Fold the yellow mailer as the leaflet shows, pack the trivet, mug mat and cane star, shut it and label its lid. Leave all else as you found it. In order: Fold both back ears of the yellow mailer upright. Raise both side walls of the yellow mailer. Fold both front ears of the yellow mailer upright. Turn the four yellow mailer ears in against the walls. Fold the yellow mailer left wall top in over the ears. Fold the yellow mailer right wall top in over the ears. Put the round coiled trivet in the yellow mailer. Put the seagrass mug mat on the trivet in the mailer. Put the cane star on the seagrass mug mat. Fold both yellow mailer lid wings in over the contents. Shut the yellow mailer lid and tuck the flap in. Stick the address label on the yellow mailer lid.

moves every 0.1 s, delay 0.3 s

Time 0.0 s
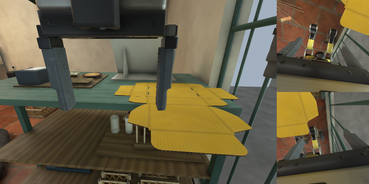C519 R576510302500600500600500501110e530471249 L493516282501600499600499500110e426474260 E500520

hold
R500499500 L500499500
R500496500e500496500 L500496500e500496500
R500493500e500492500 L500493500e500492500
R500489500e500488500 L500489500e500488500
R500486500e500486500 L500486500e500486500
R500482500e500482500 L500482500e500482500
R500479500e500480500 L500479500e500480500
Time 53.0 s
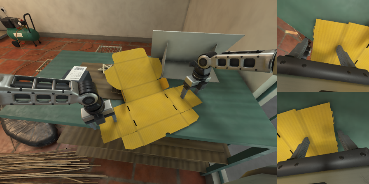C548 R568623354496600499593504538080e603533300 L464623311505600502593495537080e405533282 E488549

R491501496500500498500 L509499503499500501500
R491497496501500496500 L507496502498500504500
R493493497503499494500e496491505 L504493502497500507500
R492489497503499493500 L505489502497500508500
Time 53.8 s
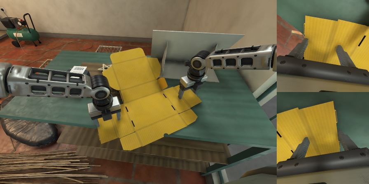C548 R564618352508600504592491538080e601529301 L469618313492600497592508537080e414530287 E488549

R508494504498500505500 L492494497502500496500
R522503509496500510500 L479503492504500491500
R521516508496501511500 L479516491504500489500
R509525503496500509500 L491525495504500490500e479513486
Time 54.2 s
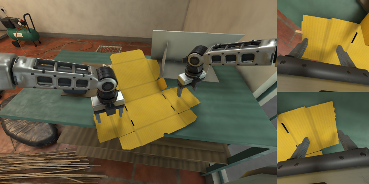C548 R563613351508600504592491538080e602527301 L469613313492600497592509537080e414528287 E488549

R496521498 L504521501
R488509495 L513509506
R487495495 L514495505
R490485496500500501500 L510485504
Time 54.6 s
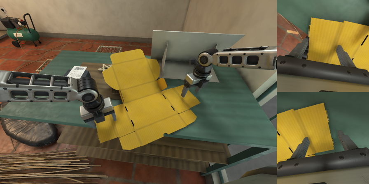C548 R568621353496600498592505538080e603532299 L465621311505600502593495538080e405532281 E488549

R486481495 L513479505
R483482494500500502477 L516480506501501498477
R483486494e499491502 L517483506
R482489493498499504474e500493500 L516485505501501496462
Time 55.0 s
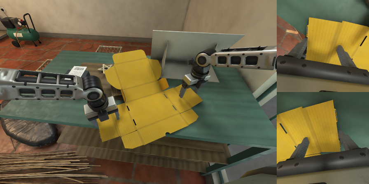C548 R565616352497600499593503538083e604530299 L468617313502600501592498538083e408531283 E488549

R487491496497500505500 L512489504501501495500
R489491496497500507484 L511489504503501493484
R488493495496500510500 L512493505504500490500
R486497494495500512490 L513498505505500487490
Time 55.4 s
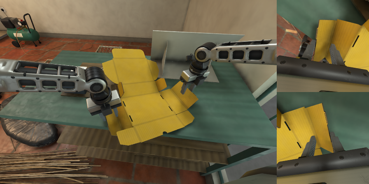C548 R560611350495600498592506538041e604527299 L473610314505600502593494537041e409528284 E488549

R485502494494500514500 L514501506506500485500
R484505493494500516500 L515504505506500485500e488512491
R484508494494500515500 L516508506506500486500e493512494
R485511494495500512500 L516511507505500488500
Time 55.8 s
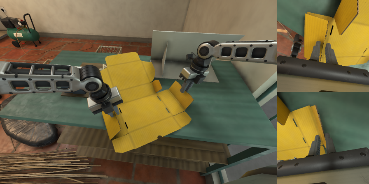C548 R555609348479597491590523537016e605529298 L478609316522597509590476536016e405531281 E488549

R487514495497500507500 L513514506503500493500
R490516496 L510515504
R493516497 L508516502
R495515498e494503505 L505516502
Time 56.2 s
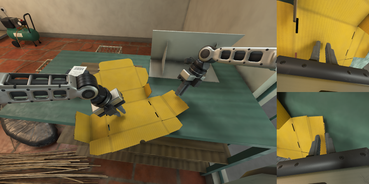C548 R549613345462591484584541535015e605534298 L484613319538591516585459534016e404536280 E488549

R498510499 L502510501
R498501500 L500502500
R502489500501500498500 L498489499499500502500
R505477502502500495500 L495477498498500504500
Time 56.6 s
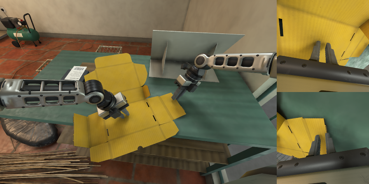C548 R546619344462591484584541535015e602535299 L487618320538591516585459534016e407540281 E488549

R511470504504500492500 L489469496497500508500
R516468506504500489505 L484468494495500511505e499471503
R517469507504500489500 L483469494495500511500e501471503
R517472504504500490510 L486472491496500510509e500475502
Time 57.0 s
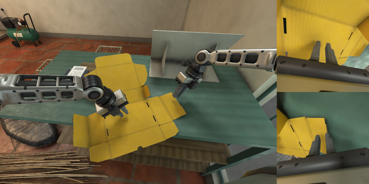C548 R548611345468594487587534536015e605531298 L484610319532594513587465535016e406534282 E488549

R519481486503500492500e504491497 L496482477497500508500e502482501
R521491468502500493540e523494474 L507491461497500507540e506488504
R521498457503501494540 L514498455497500507540e511492507
R517502456503500494520 L518502458497500506521e520496511
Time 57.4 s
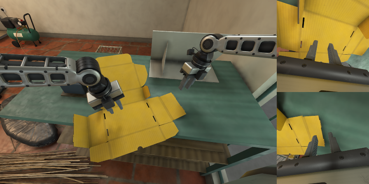C548 R556600345483598493591519537030e608524295 L479599313518598508591480537030e406524282 E488549

R507513460502500494500 L523513467497500506500
R498524468502500494500 L524524477497500506500
R496537480501500496500 L517537489498500504500
R497541492 L507541497
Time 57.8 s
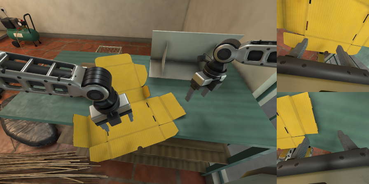C548 R563601327492600497592509538080e618525282 L487601296509600504592490537080e414522287 E488549

R499528499 L501528499
hold
L500500500
hold
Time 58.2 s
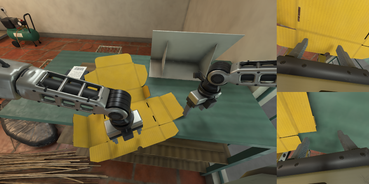C548 R561615322495600498593505538080e617528285 L491615293505600502592495538080e422532290 E488549

R500500500
hold
R500494500 L500488500
R500483500 L499468501e496477500
R500475500e505491495 L492459508500501500460
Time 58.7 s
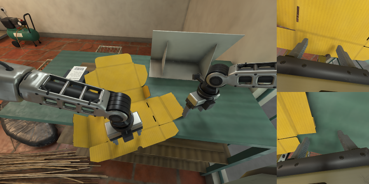C548 R562615322495600498593505538080e617528285 L491615293505600502592494538080e422532290 E488549

R499472501 L481466519500502499460
R495474505 L471480529501503498460
R488478509 L466492535501503498460
R484485513500501500500 L468507533500503498464
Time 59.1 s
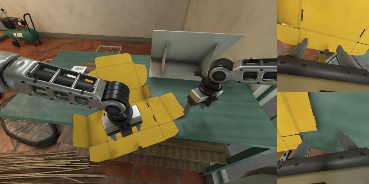C548 R561608322495600499593505538080e618525283 L489602296506600502593494537060e416522288 E488549

R481491516500502500500 L474524527500502498500
R479496518500503500500 L484539517501501499500
R479498518 L493548507501501500500e505526502
R479498518500502500500 L499546501e508524503
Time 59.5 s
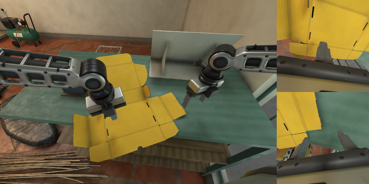C548 R557599326495600499593505537080e614523288 L476601309509600503594490533000e406524283 E488549

R479497518500502500500 L501535500e507519502
R484508514500502500500 L500521500e504511501
R492527507 L500509500
R498542502
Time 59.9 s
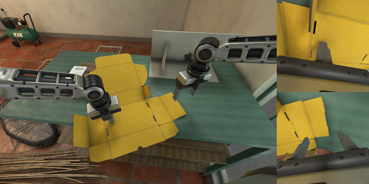C548 R547598334495600498594505533080e606522297 L473620312510599503594490531000e409534283 E488549

R500546501e491517507
R500541500e490514507
R500533501
R496522500
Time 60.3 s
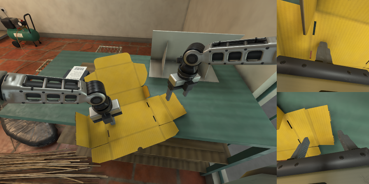C548 R544610337495600498595505532080e601528301 L473622313509599504594490532000e409534284 E488549

R489510497
R486498496
R487492496
R492486498
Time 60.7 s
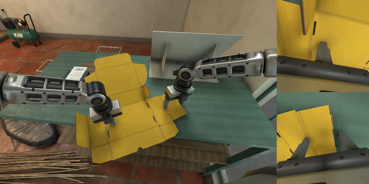C548 R543623337496600499595505532079e598533303 L473623313509599504594490532000e409535284 E488549

R490484498
R489485497
R488485497
R489487498500500501479
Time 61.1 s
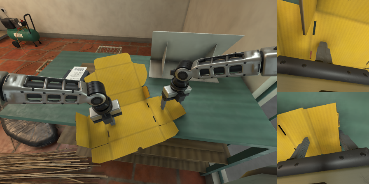C548 R539619335496600499595505532081e597531304 L472623313509599504594490532000e409535284 E488549

R493488499
R494489499499499502464
R493489499498499504500
R490492498497500507485
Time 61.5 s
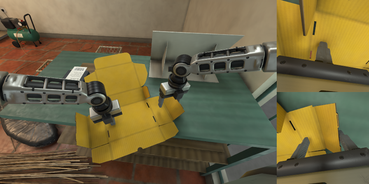C548 R536613334496600499595505532062e597529305 L473623313509599504594490532000e409535284 E488549

R487495497497500511500
R485500496496500514489e507502495
R484503496494500516500e506507495
R484506496494500515500e504511496
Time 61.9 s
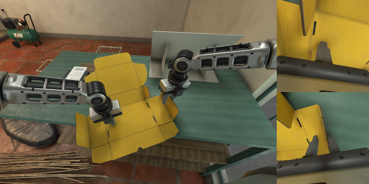C548 R533609333488599496594512532026e599529303 L473623313509599504594490532000e409535284 E488549

R482509495495500514500
R480513494497500511500
R480515494498500507500 L500507500
R482516495
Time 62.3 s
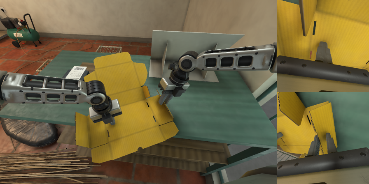C548 R527610331469594489589533530021e601532301 L472622313509600504594490532000e409535284 E488549

R486518496
R495516498
hold
hold
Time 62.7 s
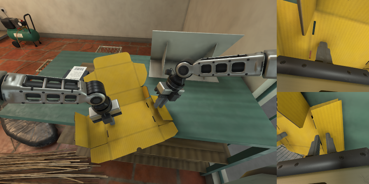C548 R521616329463592488587539529015e598536303 L472622313509599504594490532000e409535284 E488549

hold
R500501501500500500500 L500501501500500500500
hold
hold
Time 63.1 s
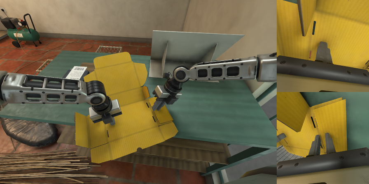C548 R521619329461591488587540529015e598537303 L472622313509600504594490532000e409535284 E488549

L500501501
hold
R501496501500500499500 L500503501
R503485502500499497500 L500506501499499499500
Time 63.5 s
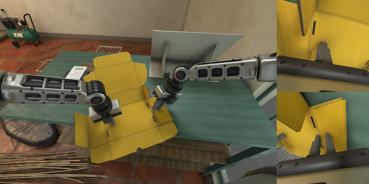C548 R521618329461591488587540529015e598537303 L472622312509600504594490532000e409534284 E488549

R507475504501499494500 L500508501
R513470506502500491500
R517469507503500489505 L500501500
R516470507504500489500 L500485500
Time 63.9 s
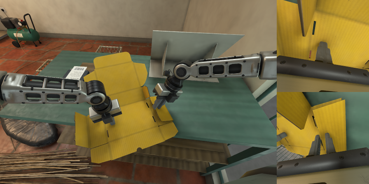C548 R522613330466593488588536531015e599534303 L472622313510599503594490532000e409535284 E488549

R512476505503500491500 L500468500
R507487502 L500459500
Re499495502 L500459500e494475498
L501460501e497475498
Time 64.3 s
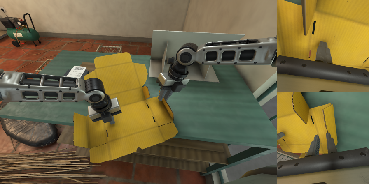C548 R529600332480598493592521532020e600526302 L472616312510599503594490532000e407531283 E488549

L500467500
L500483499
hold
hold
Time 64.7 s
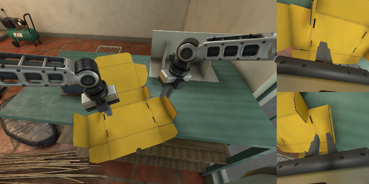C548 R529599332481598493593520532020e600525302 L472599312510599503594490532000e405521282 E488549

hold
hold
R482500492501500497480 L500501500500500500540
R464499485502501495500 L497500500500500500540
R455500482502501494500e460494524 L485500496500500501540
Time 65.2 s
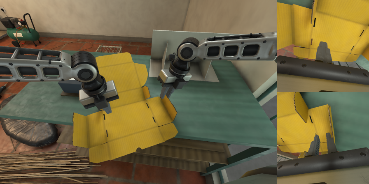C548 R529599332481598493593520532020e600525302 L472598312510599503594490532000e405521281 E488549

R457505483502501494500 L472500490500500501540
R467520486 L465500488499501502540
R479536491501500498500 L464500487
R491545496 L465499488499500502500
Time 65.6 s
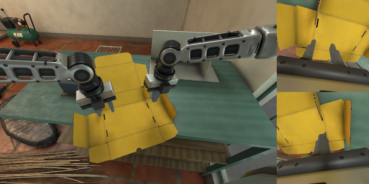C548 R513600325489599496594512531000e586524311 L467598310509600503594491532069e400521278 E488549

R497545498e489523502 L465500488
R500536499e494518500 L465500488499501502500
R501525500e495512500 L467502488
R501513500 L479515493
